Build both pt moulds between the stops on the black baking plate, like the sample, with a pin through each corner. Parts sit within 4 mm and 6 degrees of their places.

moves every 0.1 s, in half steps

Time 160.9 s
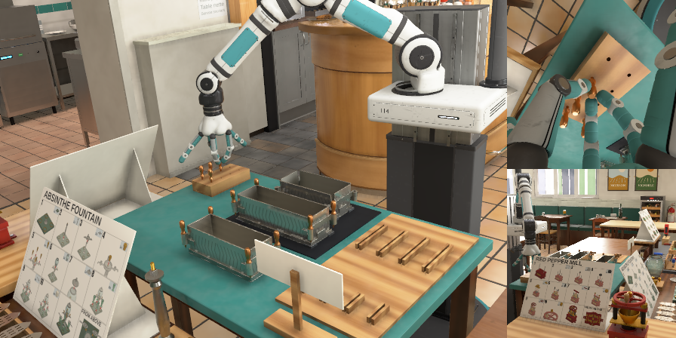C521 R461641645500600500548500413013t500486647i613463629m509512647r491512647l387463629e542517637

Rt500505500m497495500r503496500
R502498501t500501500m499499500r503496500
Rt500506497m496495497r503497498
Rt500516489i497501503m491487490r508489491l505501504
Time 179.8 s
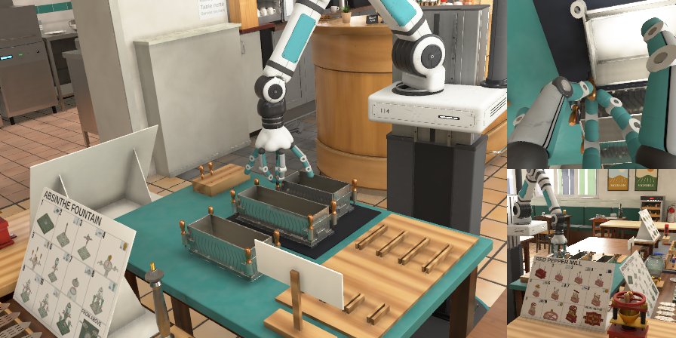C521 R506638590499600499472499404007t500489646i589471645m507509646r493509646l404469642e566495612

hold
R501498503t500518488m489485488r511486489
R501496503t500506497m496494497r504495497
Rt500499500m501500500r499500500
Rr500501500
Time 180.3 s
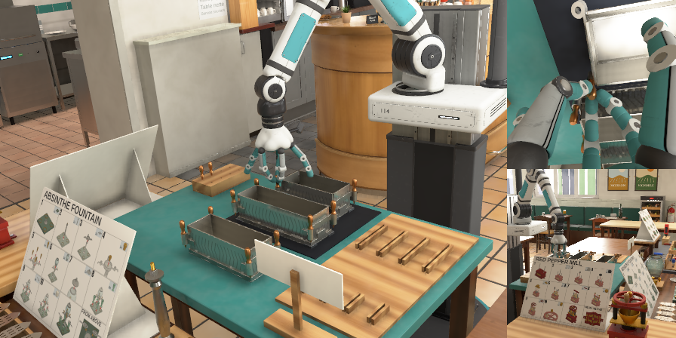C521 R506638590499600499472499404009t500488647i589471645m508510647r493510646l404469642e566495612

Rt500500499m500501499r500501499
Rt500500499m500501499r500501499
Rt500498499i502499499m501502499r498502499l499500499
Rt500497500m502503500r498503500
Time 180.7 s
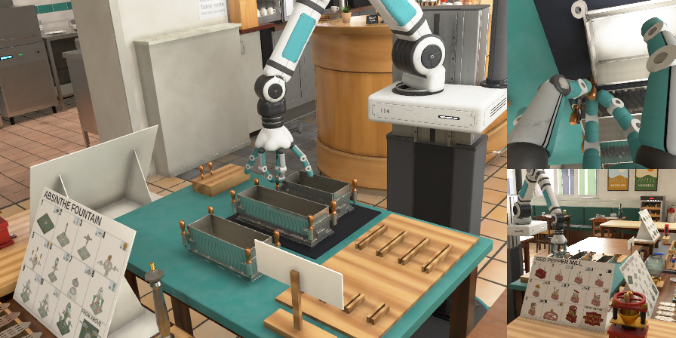C521 R506638590499600499472499404013t500486646i589471645m509512646r492512646l404469642e566495612

R502498501t500497500
Ri510497495l493497495
R502492501t500497500i513496493m501503500r498502500l489496492
R502478501i516495490m501502500l488496491
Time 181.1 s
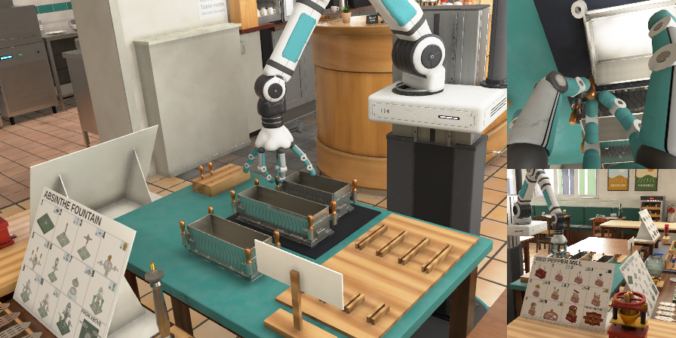C521 R506638590499600499472499404018t500483646i595469642m511514646r490514646l400468639e567495612

R501464503t500497501i513496490r498502501l491497492
R497454505i510497492l494498495
R485456517501504498500
R461474539501512498500l498499498
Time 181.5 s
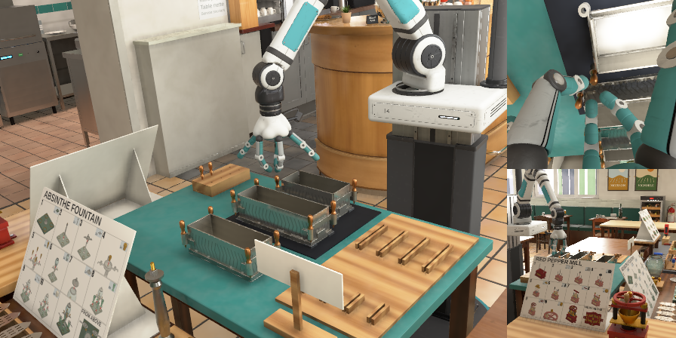C521 R504628592500600500471500404024t500480647i612464630m511516646r488516647l388463630e571492614

R436492561500520500500i501500499
R416500577500524500500
R408504587500526500500l497499497
R406506590500528500500
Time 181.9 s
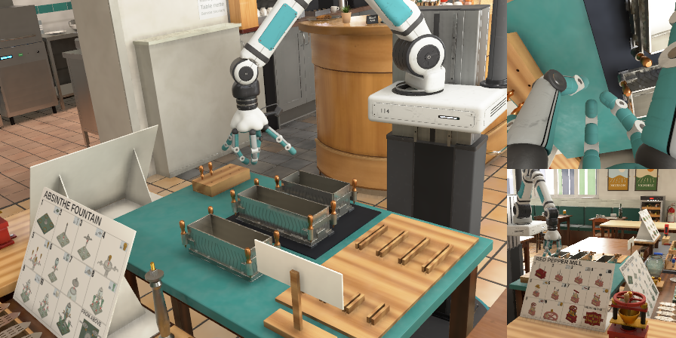C521 R487628608500600499455499411024t500480647i612464630m511516646r488516647l390464632e562497620

R406508590502528501500
R407508588502528501500
R411508586502526501500
R413508583501524503500l498500498
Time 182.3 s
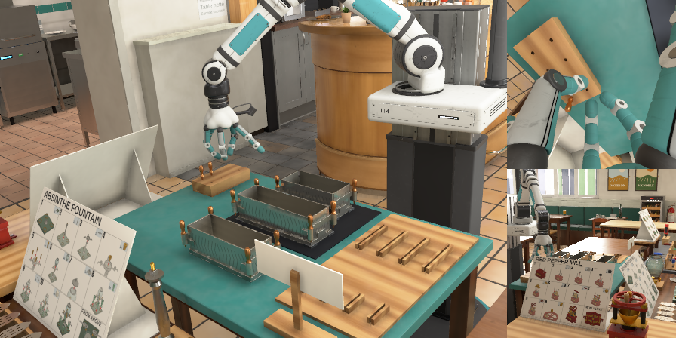C521 R466630627501600500437500422024t500480647i612464629m511516646r488516647l388463630e549508628

R429506569501522503500
R456502544502514501500
R479498522502508501500
hold
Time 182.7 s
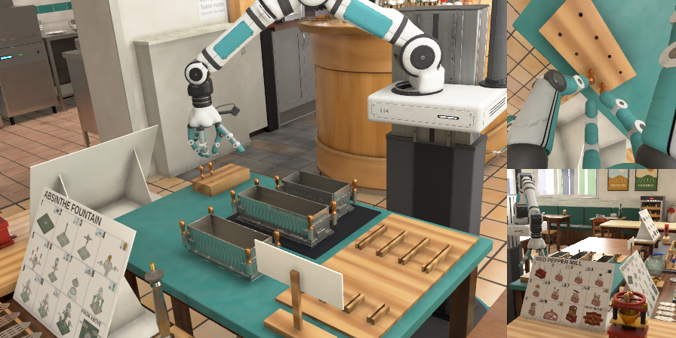C521 R454631638501600500428501430024t500480647i612464629m511516646r488516647l389464631e542517633

hold
Rl497499497
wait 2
Rl498499498
hold
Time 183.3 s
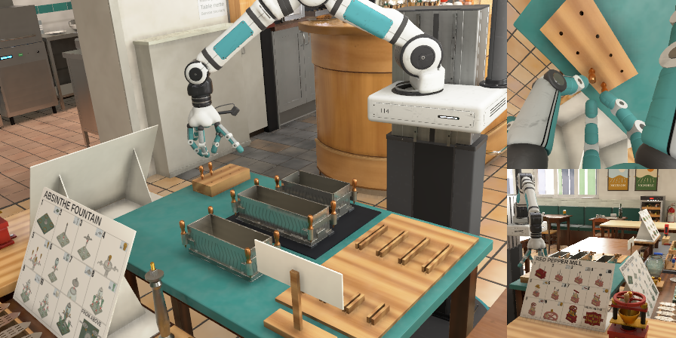C521 R454631638500600500428500431024t500480647i612464629m511516646r488516647l388464630e542517633

hold
R503510499
R501524498
R501530498
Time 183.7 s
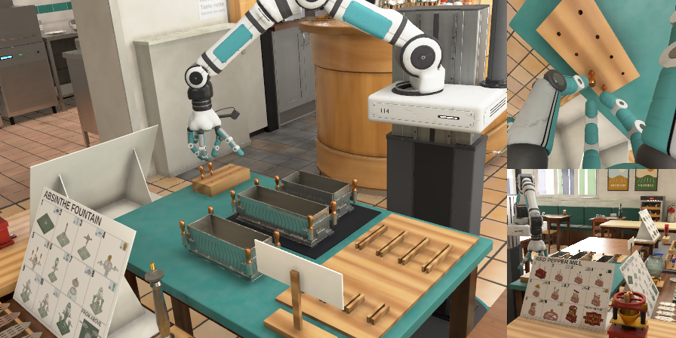C521 R454635638500600500428500431024t500480647i612464629m511516646r488516647l387463629e541518633

R503528499t500502500r501498500l501500500
R503524499t500505500m498497501r503496500
R504518500t500505500r503495500
R504512500t500506500m497496500r504495500
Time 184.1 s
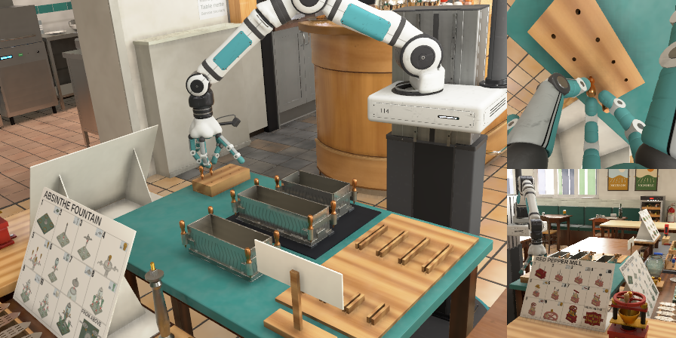C521 R454640638500600500428500431016t500485647i612464629m510514647r491512647l391464633e539521633

R502506501t500505500m496495500r504495500
Rt500506500m496495500r504495500
R503498499t500500499m496495499r501499499
Rt500507496m496495496r504494496
